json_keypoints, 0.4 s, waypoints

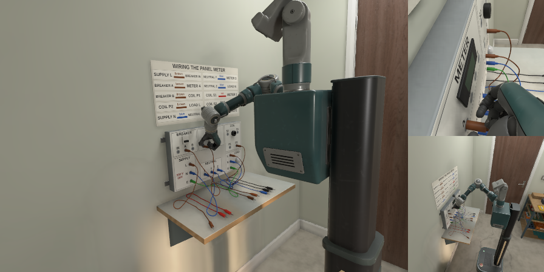R 605 -116 245, 63 23 -74, -10 -92 -37, 11, tips 18 28 107, 17 66 108, 7 43 72, -10 40 68, -22 40 59. Base. Camera -235 580 474, 76 -63 -15, -64 -76 -6
{"arm": {"points": [529.1, -143.8, 333.8, 606.0, -101.2, 250.7, 603.0, -130.2, 238.9], "thumb": [17.5, 28.0, 106.7], "index": [17.3, 65.8, 108.0], "middle": [6.6, 43.1, 72.4], "ring": [-10.0, 39.8, 67.8], "little": [-21.6, 39.5, 58.8]}, "base": [0.0, 0.0, 0.000]}

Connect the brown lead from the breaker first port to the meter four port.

{"arm": {"points": [520.0, -146.6, 342.1, 596.3, -103.4, 258.7, 593.3, -132.4, 246.9], "thumb": [17.6, 28.3, 106.6], "index": [17.0, 65.6, 108.0], "middle": [5.5, 44.3, 77.2], "ring": [-10.0, 40.3, 67.9], "little": [-21.4, 39.5, 58.4]}, "base": [0.1, 0.1, 0.001]}
